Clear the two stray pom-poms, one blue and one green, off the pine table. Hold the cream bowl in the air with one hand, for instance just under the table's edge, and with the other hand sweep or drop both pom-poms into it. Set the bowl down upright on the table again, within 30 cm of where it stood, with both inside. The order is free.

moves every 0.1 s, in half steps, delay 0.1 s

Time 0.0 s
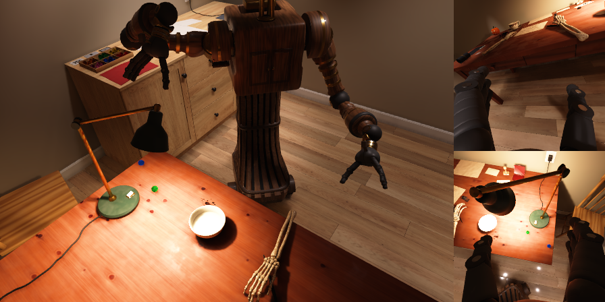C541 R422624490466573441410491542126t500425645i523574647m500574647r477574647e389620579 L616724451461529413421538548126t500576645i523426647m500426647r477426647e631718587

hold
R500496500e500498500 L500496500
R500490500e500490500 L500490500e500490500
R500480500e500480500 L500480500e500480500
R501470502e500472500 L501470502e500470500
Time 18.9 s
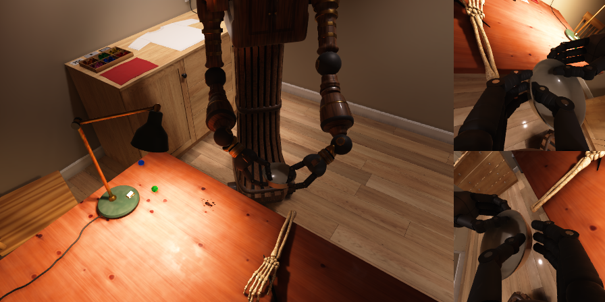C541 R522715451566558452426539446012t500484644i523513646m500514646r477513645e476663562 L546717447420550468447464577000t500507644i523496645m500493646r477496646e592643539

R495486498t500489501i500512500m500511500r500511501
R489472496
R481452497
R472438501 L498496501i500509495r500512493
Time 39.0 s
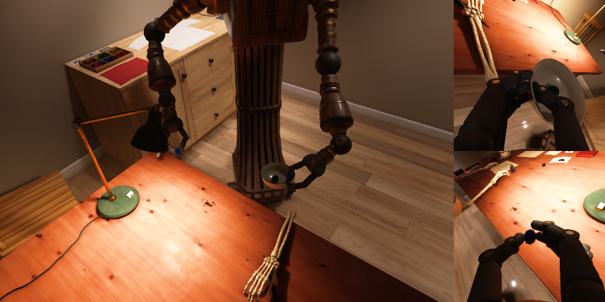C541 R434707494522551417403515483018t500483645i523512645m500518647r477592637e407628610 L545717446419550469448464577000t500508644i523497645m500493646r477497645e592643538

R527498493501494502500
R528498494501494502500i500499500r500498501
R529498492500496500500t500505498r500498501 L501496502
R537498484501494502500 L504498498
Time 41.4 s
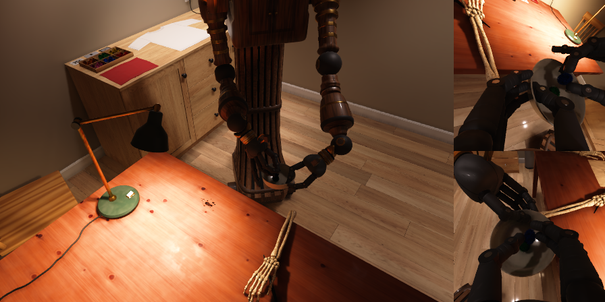C541 R531710457558561447437492423018t500483645i523511645m500518647r477585642e487665573 L546717446419550469448464577000t500508644i523497645m500493646r477497645e592643538

Rt500495500i500505500m500504500
Rt500492500i500511501m500508500r500509495
Rt500493500i500510501m500505500r500513491 L500498500
Ri500508501r500512492
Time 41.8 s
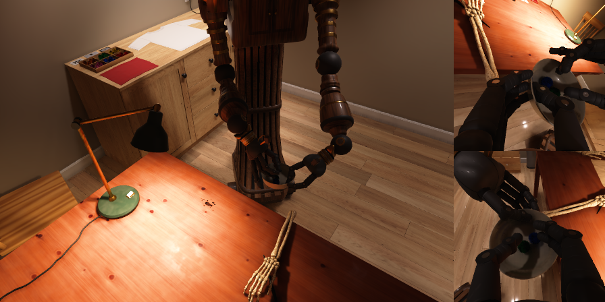C541 R531710457559562447438492422027t500478645i523517645m500523647r477587641e487665572 L545717446419550468448464577000t500508644i523497645m500493646r477497645e592643538

Rr500505496
R499496503i500503501r500505496
R498480501
R495466498501502497500i500501500r500504497 L501498502
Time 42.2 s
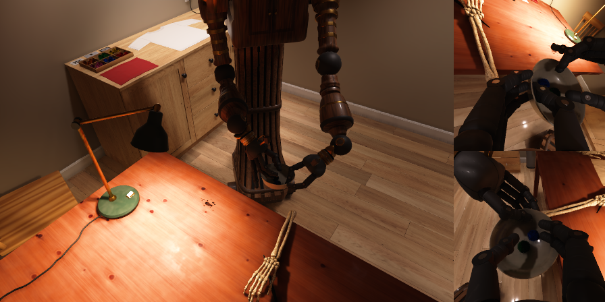C541 R531710457558562447438493422035t500473645i523524646m500526647r477596635e486665573 L545717446419550469448464577000t500508644i523497645m500493646r477497645e592643538

R486460493507508491500r500504496 L502498499
R476462491511512486500r500504496
R474474491511510486500 Li500509495
R478488494509508490500r500502498
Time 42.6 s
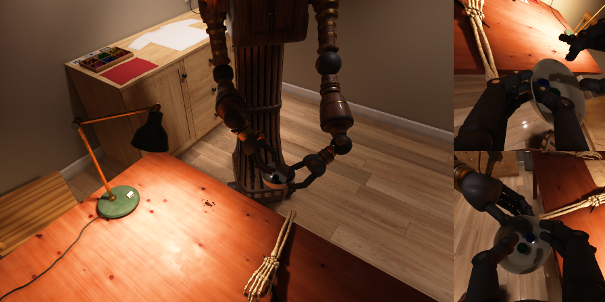C541 R528702456559561447433500426035t500473645i523525647m500526647r477599633e484665572 L545717446419550468447464577000t500508644i523497645m500493646r477497645e592643538

R488496497504504494500 L501498502
R496498500 L499498503
hold
Rr500503498
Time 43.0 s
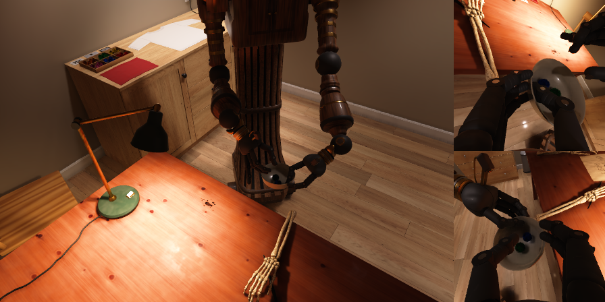C541 R525701455561560447431506428035t500473645i523525646m500526647r477597634e480665571 L545717446419550468447464577000t500508644i523496645m500493646r477497645e592643538

Rt500499500i500501500r500507494 L500498500
Rt500493502i500507502m500507501r500503497
Rt500477505i500522504m500523504r500491506
Rt500461502i500538502m500534502r500480513
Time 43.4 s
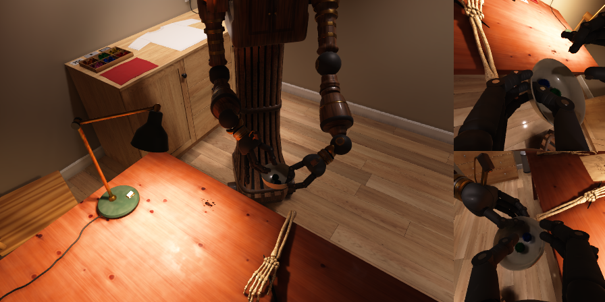C541 R525701455561559447431506428037t500472645i523527647m500527647r477601630e480665571 L545717446419550469448464577000t500508644i523496645m500493646r477497645e592643538

Rt500461499i500539499m500541498r500477514
Rt500468495i500526497r500482510
Rt500482496i500515496r500489505
Rt500490497m500506498
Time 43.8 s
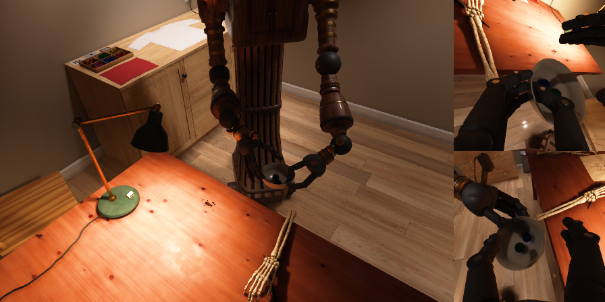C541 R525701455561560447431506428117t500434648i523567649m500568649r477579645e480665571 L545717446419550469448464577000t500508644i523496645m500493646r477497645e592643538

hold
Rt500502499i500497499m500497499r500495500
R500500500502502499500t500511500i500488500m500488500r500488500
R498500501i500488500r500488500
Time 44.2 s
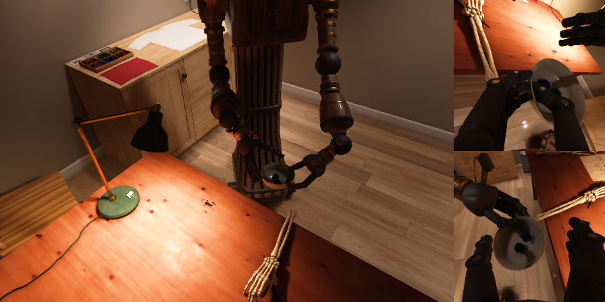C541 R525701455561560447431506428126t500426645i523572647m500573647r477573647e480665571 L545717446419550469448464577000t500508644i523496645m500493646r477497645e592643538

R496498502501502497500t500510499i500488500m500489500r500489500
R494498501501502497500t500507499i500489500m500489500r500489500
R490500498503502497500t500507499i500488500m500489500r500489500
R489500496504504494500t500506500i500488500m500489500r500489500
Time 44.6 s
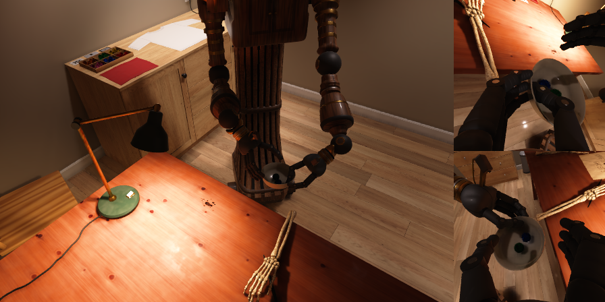C541 R525701455561559447430508429105t500437646i523559647m500560647r477560647e480665571 L546717446419550468447464577000t500508644i523496645m500493646r477497645e592643538

R489500496504504494500t500507500i500488500m500489500r500489500
R490500498506504493500t500508500i500488500m500489500r500489500
R488500498506506493500t500509500i500488500m500489500r500489500
R488500497506506493500t500510500i500488500m500489500r500488500
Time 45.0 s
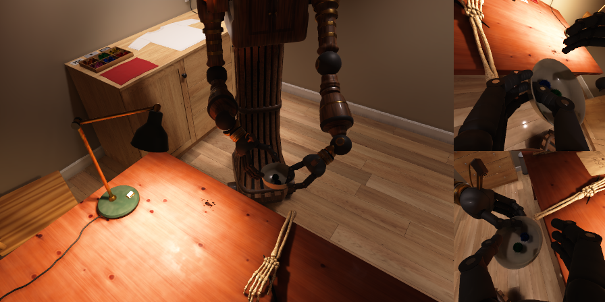C541 R522701454562558447428514432083t500445645i523543647m500545647r477545647e477665570 L545717446419550469448464577000t500508644i523496645m500493646r477497645e592643538

R488502497508506492500t500510500i500488500m500488500r500488500 L503498501
R487502495507506491500t500510500i500488500m500488500r500488500
R487504495507506491500t500510500i500488500m500487500r500488500
R485504496508506492500t500511500i500488500m500487500r500487500
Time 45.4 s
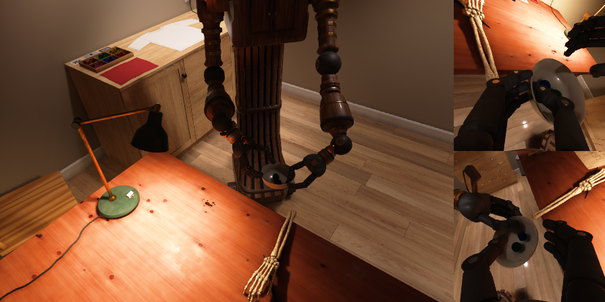C541 R519702453563557447426522436059t500455645i523529647m500532647r477531647e474665569 L545717446419550469448464577000t500508644i523496645m500493646r477497645e592643538

R485504496508506492500t500512500i500495500m500487500r500488500
R487508495506506493500t500512500i500494500m500494500r500494500
R492516492504506494500t500512500i500496500m500495500r500495500
R501520493504504494500t500513500
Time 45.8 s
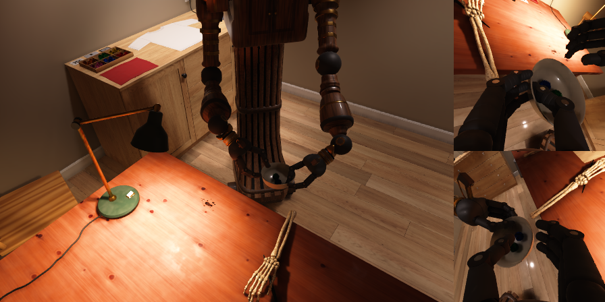C541 R516703452564556448425529440036t500465645i523520647m500519647r477519647e471664567 L545717446419550469448464577000t500508644i523496645m500493646r477497645e592643538

R507524495i500499499m500498499r500499499
R509524496t500507497i500496498m500495498r500496498
R508520499t500504500i500499500m500499500r500499500 L499498503
R506518499t500505499i500499500m500498500r500498500
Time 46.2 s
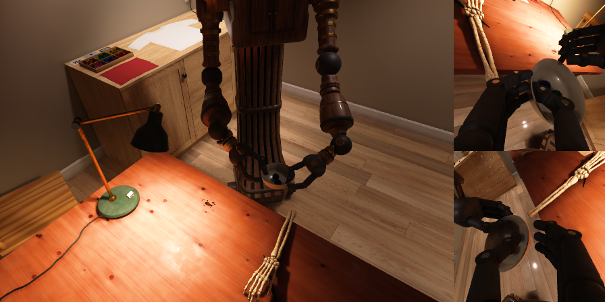C541 R517709450564556447425533443019t500479645i523516646m500515646r477515646e472664566 L545717446419550469448464577000t500508644i523496645m500493646r477497645e592643538

R508516499t500510497i500496499m500496499r500496499 L502498499
R509512496t500502500i500501500m500501500r500501500
R507510497
R504508500
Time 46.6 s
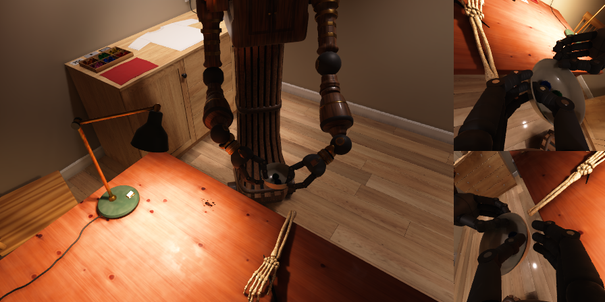C541 R519712450564556448425533443009t500485643i523513646m500512646r477513646e474664564 L545717446419550468447464577000t500508644i523496645m500493646r477497645e592643538

R503508501
R503508501
R500506500
R500506500t500503500i500497500m500496500r500496500 L500498500
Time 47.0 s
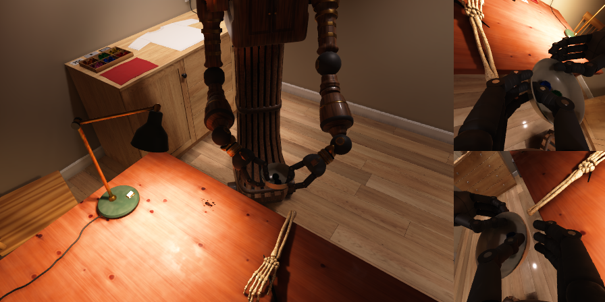C541 R520714449564556448425533443014t500483644i523515646m500515646r477515646e475664563 L545717446419550468447464577000t500508644i523496645m500493646r477497645e592643538

R503508501t500504500i500496500
R504506500m500495500r500496500
Rt500504500i500496500m500495500r500495500
R500500500t500504500i500496500m500495500
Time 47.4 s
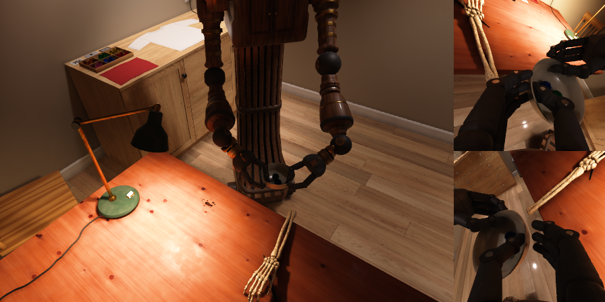C541 R520716449564556447425533443008t500486644i523512646m500511647r477512646e475663563 L545717446419550469448464577000t500508644i523496645m500493646r477497645e592643538

Rt500504500m500495500r500495500
Rt500499500i500496500m500495500r500495500
Ri500496500m500499500
R499498503i500496500r500497500
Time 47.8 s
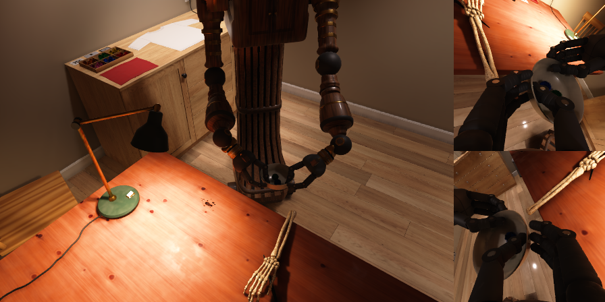C541 R520716449564556447425533443001t500488645i523509646m500507647r477508647e475663563 L545717446419550469448464577000t500508644i523496645m500493646r477497645e592643538

Rt500505498i500499499m500497498r500498499
Rt500515494i500495498m500492497r500494497 L498498501
Rt500524488i500491495m500487494r500490494
Rt500524487i500490495m500486493r500489494
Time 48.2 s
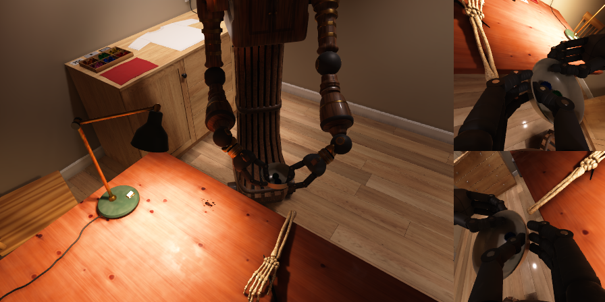C541 R520716449564556448425533442001t500488644i523505646m500506646r477504646e475663563 L546717447419550468447464577000t500508644i523496645m500493646r477497645e592643538

Rm500484492r500488494
Ri500494497 L503498501
hold
R501498502 L504498500
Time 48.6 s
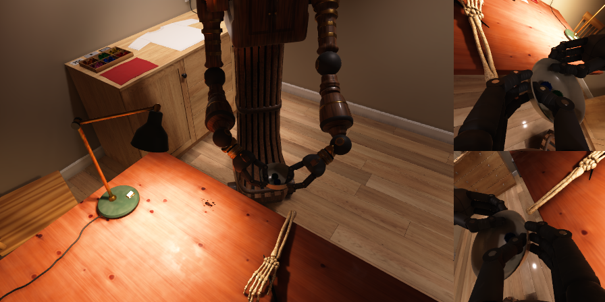C541 R520716449564556447425533443000t500491644i523502644m500506646r477503645e475663563 L545717446419550469448464577000t500508644i523496645m500493646r477498644e592643538

hold
hold
hold
Lt500489495i500505498m500508497r500507497
Lt500501500i500501500m500501500r500501500
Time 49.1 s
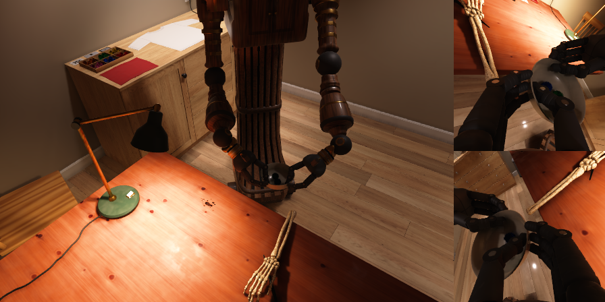C541 R520716449564556447425532443000t500491644i523502644m500506646r477503645e475663563 L545717446419550469448464577000t500508645i523496645m500493646r477498644e592643538

Lt500501500i500498500m500498500r500498500
Lt500502500i500497500m500497500r500497500
Lt500503500i500496500m500496500r500496500
R499496503 Lt500505499i500493500m500494500r500493500
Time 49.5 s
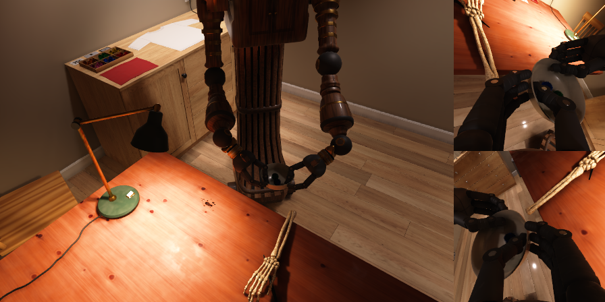C541 R520716449564556447425532443000t500491644i523502644m500506646r477503645e475663563 L545717446419550469448464577002t500511645i523495646m500492646r477496645e592643538

R501498502500500500500 L499498503i500493500r500492501
R504498498 L501500502t500503500i500494501
Lr500495501
hold
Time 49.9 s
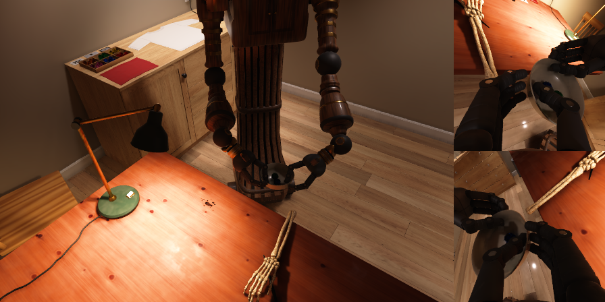C541 R520716449564556447425532443000t500491644i523502644m500506646r477503645e475663563 L545717446419550469448464577012t500515645i523487646m500486646r477488646e592643538

Lr500498501
hold
hold
hold
L498500501
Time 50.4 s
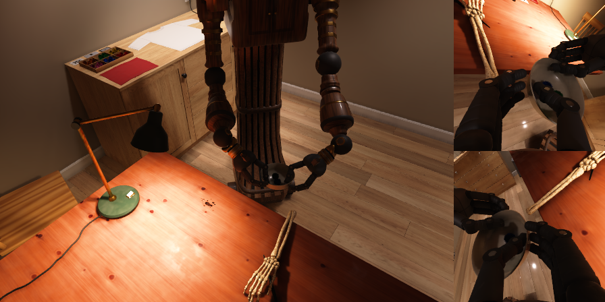C541 R520716449564556447425532443000t500491644i523502644m500506646r477503645e476663563 L546717446419550468447464577013t500516645i523486647m500486646r477485647e592643538

L498496501t500504500i500495500m500496500r500496500
L502484499t500511500i500489500m500489500r500490500
L507470497
L526454500
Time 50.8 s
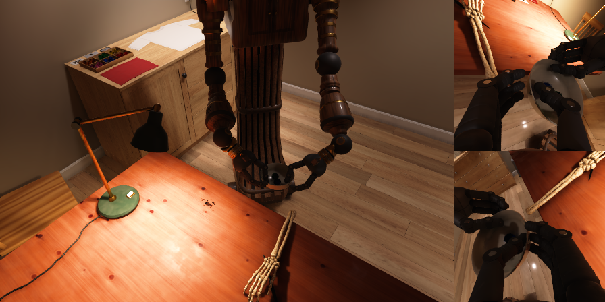C541 R520716449564556447425532443000t500491644i523502644m500506646r477503645e475663563 L546715446419550469448464577019t500519645i523482647m500482646r477482647e592644539

R498498501 L544442505t500503500i500498500m500498500r500498500
R486498497502504499500 L561448511t500509500i500491500m500492500r500491500
R472498490502506499500m500483492r500489495 L576458515t500514500i500486500m500487500r500486500
R456498484502510499500 L586468522
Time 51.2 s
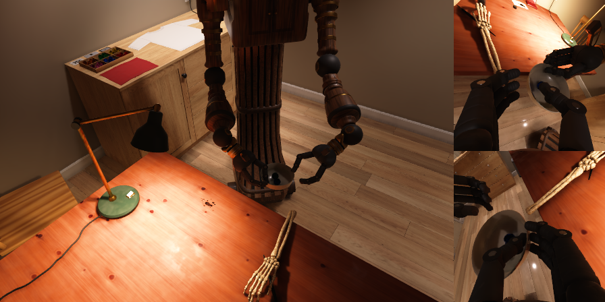C541 R519716449564556447424533444000t500491644i523502644m500506646r477503645e475663563 L555705447420550468447464577035t500527645i523475647m500475647r477475647e596650547

R442496481501514497500 L588478527m500492500
R427496477501518497500 L584486527
R419498474502520499500 L574492525
R416498471502522499500 L556496519
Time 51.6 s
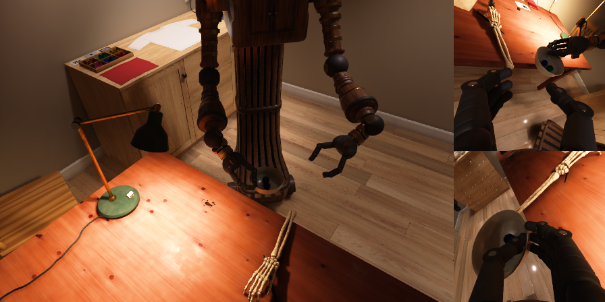C541 R506716444558556441419534452000t500491644i523502644m500506646r477503646e468663562 L574700452420550469447464577058t500539645i523463647m500463647r477463647e607653553

R416502471501524497500 L539500514
R413504470501522497500 L520500507
R413506475502522499500
R415508474502522499500 L498496501
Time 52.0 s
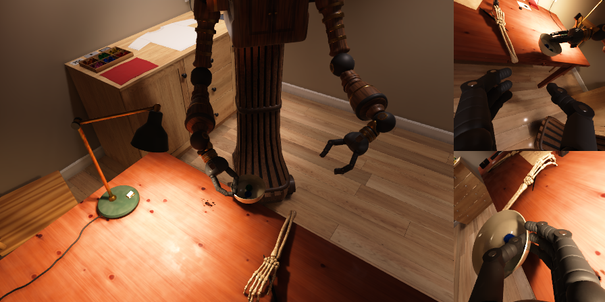C541 R487717438548556433413535467000t500491644i523502644m500506646r477503646e459661560 L583699455419550469448464577059t500539645i523462647m500462647r477462647e613653556

R420516472503522497500 L500498500
R429522472501520497500
R438530479502518499500
R454530485502514499500
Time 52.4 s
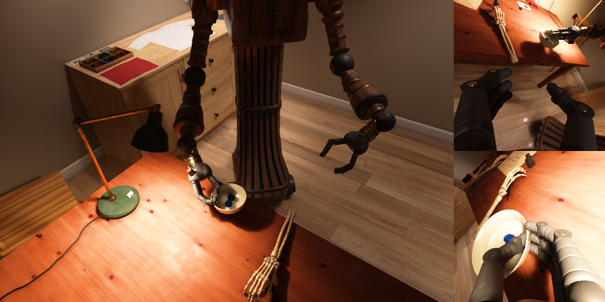C541 R469720431538557427409537481000t500491644i523502644m500506646r477503646e454657554 L583699455419550469447464577059t500540645i523462647m500462647r477462647e613653556

R471528493500510500500
R487524499500506500500
R494520501m500482491
R496510502
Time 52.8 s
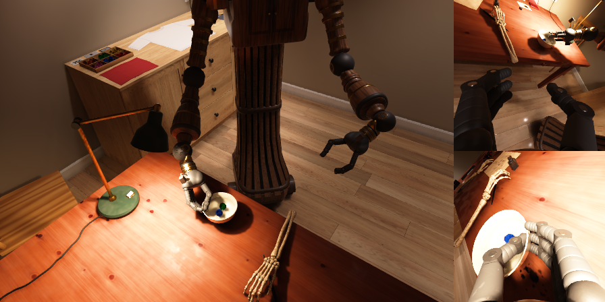C541 R462727429532557424408537489000t500491644i523502644m500506646r477503646e454655549 L583699455419550469447464577059t500540645i523462647m500462647r477462647e613653556

hold
hold
R502498504
R501498502
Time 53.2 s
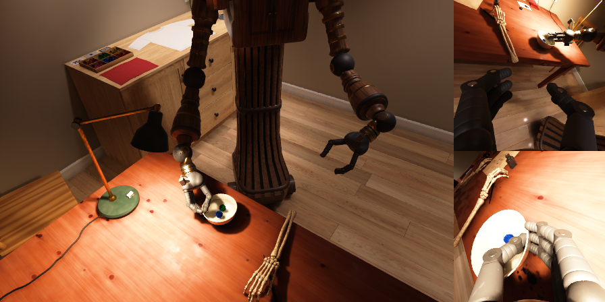C541 R462728429532557424408537489000t500491644i523502644m500505646r477503645e454655548 L583699455419550468447464577059t500540645i523462647m500462647r477462647e613653556

R498498501
R497500499
R497502499
R500502500t500511495i500497499m500491496r500495498
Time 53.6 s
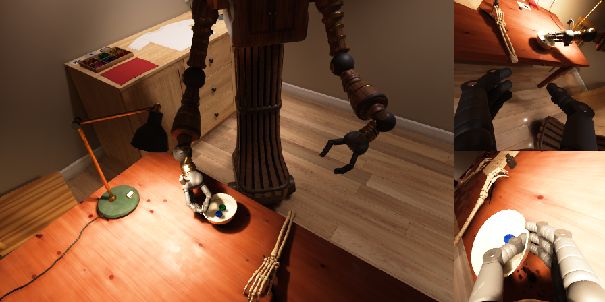C541 R462729429532557424408537489000t500491644i523502644m500505646r477503645e454655548 L583699455419550469448464577059t500540645i523462647m500462647r477462647e613653556

Rt500500501i500499500m500500501r500501500
Rt500498500i500501500m500502500r500502500
Rt500498500i500502500m500503500r500503500
Rt500497499i500504499m500504499r500504500 L503500501
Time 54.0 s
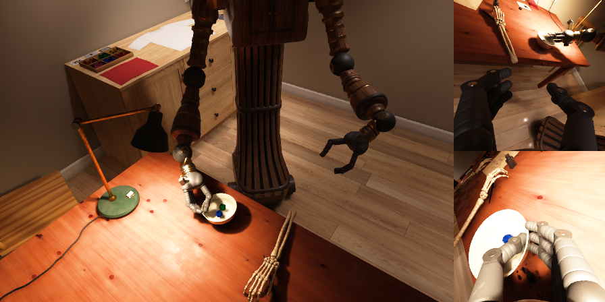C541 R461729429532557424408537489000t500489645i523503645m500507647r477504646e454655547 L583699455419550469448464577059t500540645i523462647m500462647r477462647e613653556

Rt500495500i500507501m500507500r500508501
Rt500494500i500508502r500508501
Ri500507502
R501498502t500499500i500505501r500504500
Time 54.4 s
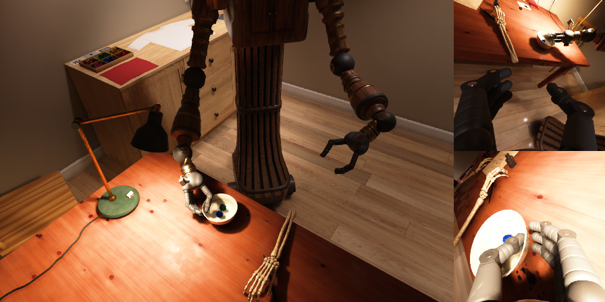C541 R462729429532557424408537489008t500485644i523507644m500511647r477509646e454655548 L583699455419550469448464577059t500540645i523462647m500462647r477462647e613653556

Rt500501500r500502500 L498498501
R502490499t500493500i500511501m500509500r500510500 L500500500
R497474499t500491501i500512501m500511500r500511501 L502500499
R491456508t500491500r500510500
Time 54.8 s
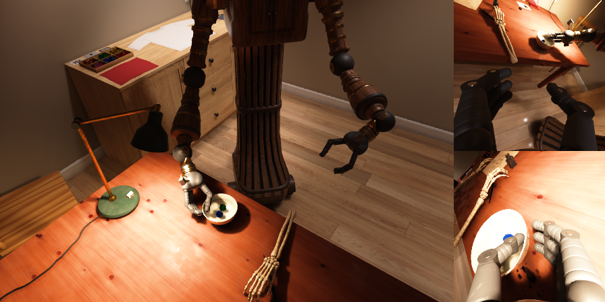C541 R461729429532557424408537489014t500483645i523513646m500514647r477514646e454655548 L582699455419550469448464577059t500540645i523462647m500462647r477462647e613653556

R487440525
R485438546t500494500i500506500m500505500r500506500
R485446570t500487500i500513500m500512500r500513500
R489460581t500487500i500513500m500513500r500513500
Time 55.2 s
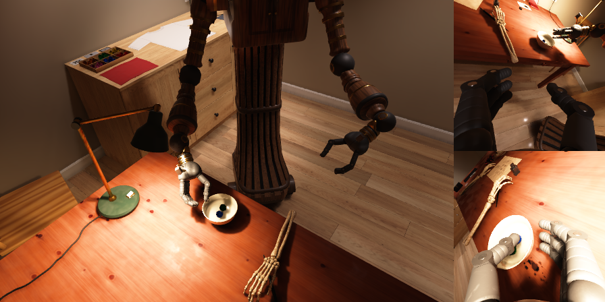C541 R459717434532557424408537489034t500473645i523525647m500525647r477525647e447657560 L583699455419550469448464577059t500540645i523462647m500462647r477462647e613653556

R492476582
R497490569
R499496553
R498496531
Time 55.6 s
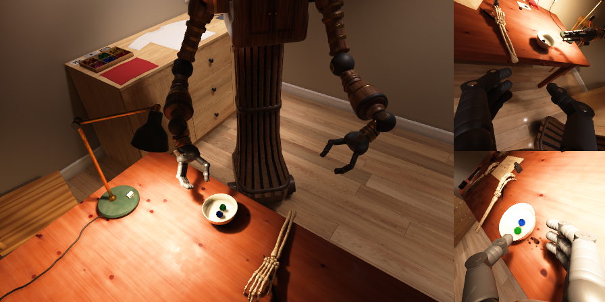C541 R457711449532558425408537489057t500462645i523537647m500537647r477537647e438657578 L583699455419550469447464577059t500540645i523462647m500462647r477462647e613653556

R497500512 L499500498
hold
L499500498
hold
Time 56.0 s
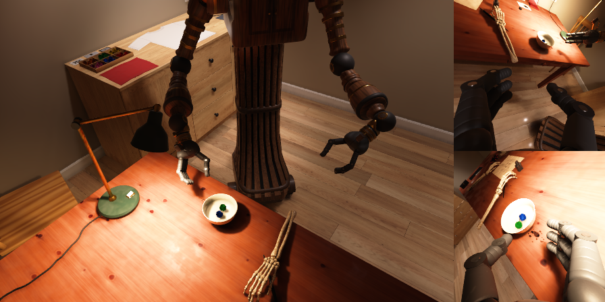C541 R457711455532557424408537489059t500461645i523538647m500538647r477538647e436656582 L583699455419550469448464577059t500540645i523462647m500462647r477462647e613653556

hold
R501498502
R502498499 L503500501
R502500499
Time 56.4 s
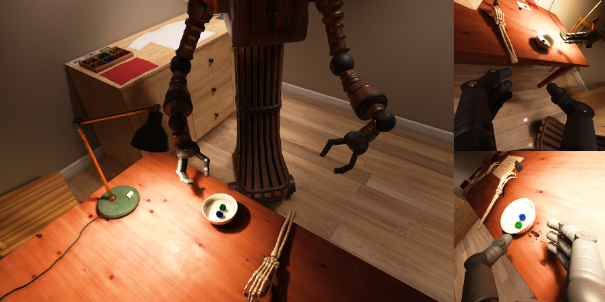C541 R457711455532557424408537489059t500461645i523538647m500538647r477538647e435656582 L583699455419550469448464577059t500540645i523462647m500462647r477462647e613653556

hold
hold
hold
hold
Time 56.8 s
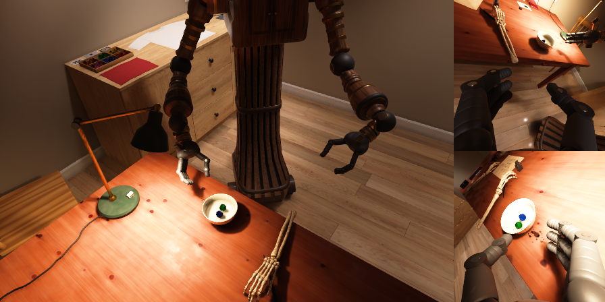C541 R457711455532557424408537489059t500461645i523538647m500538647r477538647e436656582 L583699455419550469448464577059t500540645i523462647m500462647r477462647e613653556

R499498503
R499498503
R502498499
L502500499
